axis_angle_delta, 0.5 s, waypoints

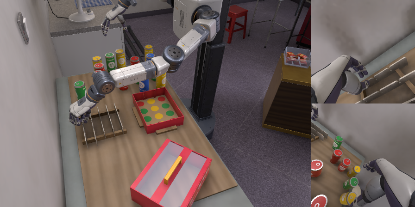R 520 34 1090, 0 0 -100, 100 0 0, 96, tips 15 -12 123, 21 106 124, 4 106 125, -13 107 122, -28 104 102. L 786 460 909, 8 0 -100, -100 0 -8, 13, tips 15 -33 125, 23 -61 125, 6 -61 125, -10 -40 66, -21 -39 60. Camera 736 1254 1649, -26 -71 -66, -94 34 0

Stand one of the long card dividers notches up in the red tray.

right position: 0.0 0.0 0.0
left position: 0.1 -0.1 -3.3; gripper: 1.3; thumb: 0.0 -0.1 -0.1; index: 0.0 0.1 0.0; middle: 0.0 0.0 0.0; ring: 0.0 0.0 0.1; little: 0.1 0.0 0.0
